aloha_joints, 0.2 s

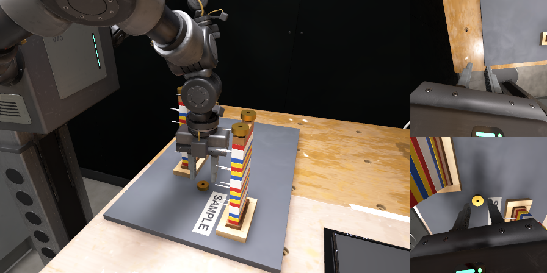R joints 114 14 -127 107 -54 14 -90, 499 -137 59, 0 0 -100, 100 1 0, 38. L joints 141 61 -119 134 -74 16 -43, 425 348 219, 27 -13 -95, -44 -90 0, 29. Torso joints 705. Base. Camera 612 -628 436, -19 86 -48, 98 21 -1
[2.464, 1.070, -2.073, 2.346, -1.284, 0.281, -0.752, 0.26, 1.995, 0.240, -2.217, 1.874, -0.943, 0.242, -1.574, 0.35, 0.705, 0.000, 0.000, 0.000]

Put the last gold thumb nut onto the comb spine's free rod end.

[2.463, 1.070, -2.073, 2.345, -1.284, 0.281, -0.752, 0.26, 1.955, 0.228, -2.226, 1.859, -0.933, 0.209, -1.571, 0.35, 0.705, 0.000, 0.000, 0.000]
